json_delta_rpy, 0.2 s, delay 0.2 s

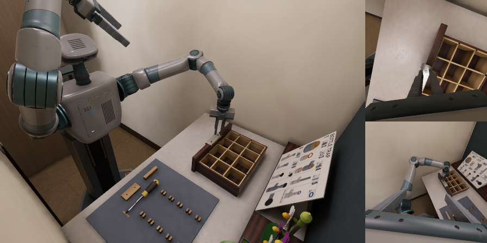R 276 90 677, 18 67 -72, 84 -48 -24, 128. L 609 413 134, 0 0 -100, 91 41 0, 20. Base. Camera 914 -410 849, -45 66 -60, 81 58 3

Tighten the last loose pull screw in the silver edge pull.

{"left": {"position": {"x": 0.0, "y": 0.2, "z": -3.3}, "grip": 0.13}}
